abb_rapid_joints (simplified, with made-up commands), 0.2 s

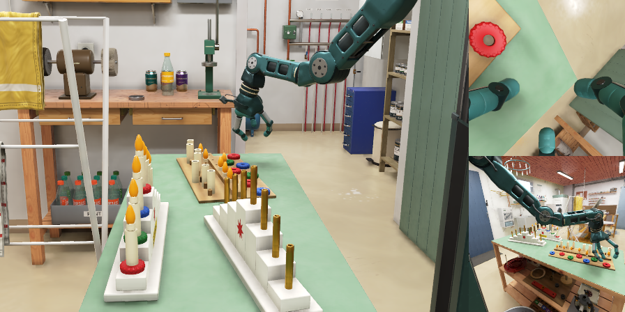R joints 39 37 58 11 -76 96, 482 -396 105, -15 -50 -85, -75 -50 43, 64, tips 0 -40 152, 35 20 152, -35 20 152. Torso joints 781. Base. Camera 343 1350 479, 11 -96 -25, -99 -12 1
MoveAbsJ [39.4,37.1,58.0,11.1,-76.2,95.5], v10, fine, tool0;
g_MoveTo 63.6;
Set_thumb [0.0,-40.3,152.4];
Set_index [34.7,20.0,152.0];
Set_middle [-34.7,20.0,152.0];
Set_torso [781.1];
Set_base [0.0,0.0,0.0];

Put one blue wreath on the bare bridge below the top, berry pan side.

MoveAbsJ [38.8,35.4,59.7,13.1,-74.0,104.1], v150, fine, tool0;
g_MoveTo 64.0;
Set_thumb [0.0,-41.1,151.7];
Set_index [35.1,20.0,152.1];
Set_middle [-35.1,20.0,152.1];
